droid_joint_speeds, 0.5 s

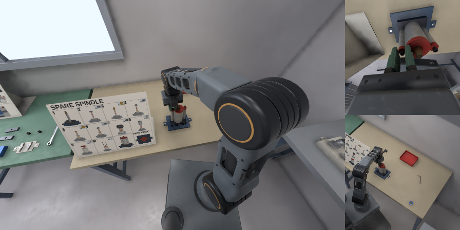R joints -31 11 109 0 61 -167, 405 210 159, 0 -1 -100, 32 -95 1, 15. Torso joints 465. Base. Head 5 54. Camera 13 173 633, 58 5 -81, 9 -100 0

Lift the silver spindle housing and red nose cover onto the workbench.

[0.06, -0.06, -0.05, 0.01, 0.11, 0.91, 0.62, 0.000, 0.000, 0.000, 0.000, 0.00, 0.00]
